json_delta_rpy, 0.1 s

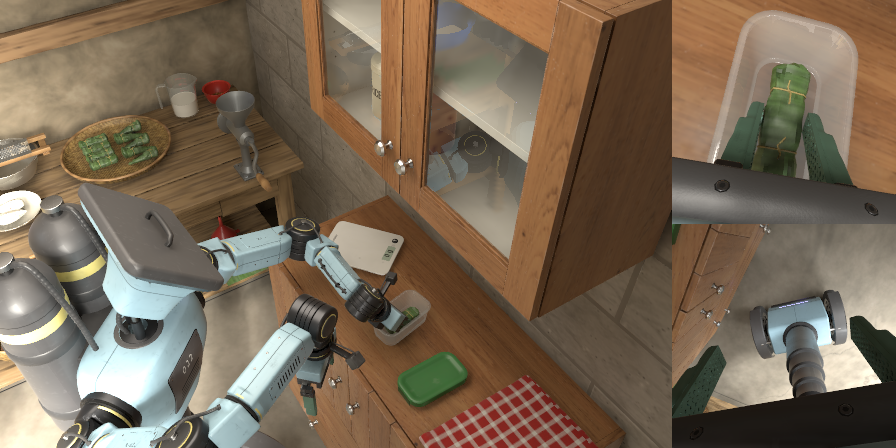R 408 -1 288, 0 0 -100, 0 -100 0, 110. L 496 395 38, 35 51 -79, 83 -56 0, 36. Camera 681 -678 1402, -22 69 -68, 96 26 -5

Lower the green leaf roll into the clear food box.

{"left": {"position": {"x": 0.1, "y": 0.5, "z": -0.2}, "grip": 0.31}}
